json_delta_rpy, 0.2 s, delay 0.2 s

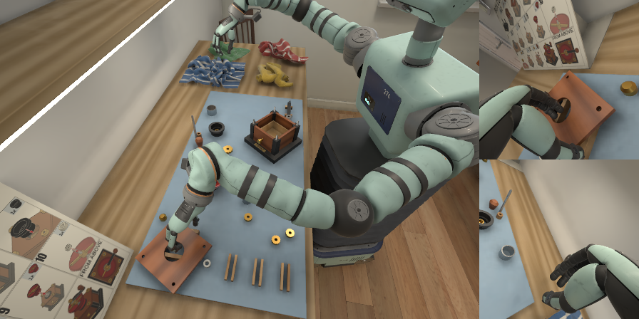R 570 -320 203, 0 0 -100, 97 26 0, 17, tips 12 24 105, 18 54 105, 3 54 105. L 704 311 54, 0 0 -100, -66 -75 0, 52, tips 13 -7 105, 18 -71 106, 3 -71 105. Camera 598 555 594, -6 -65 -76, -100 9 0

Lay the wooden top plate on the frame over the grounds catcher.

{"right": {"position": {"x": 0.3, "y": 0.2, "z": 0.1}, "grip": 0.22}, "left": {"position": {"x": 0.7, "y": -0.1, "z": -4.7}, "grip": 0.53, "index": {"index_x": 0.0, "index_y": 1.6, "index_z": 0.0}, "middle": {"middle_x": 0.0, "middle_y": 2.3, "middle_z": 0.1}}}
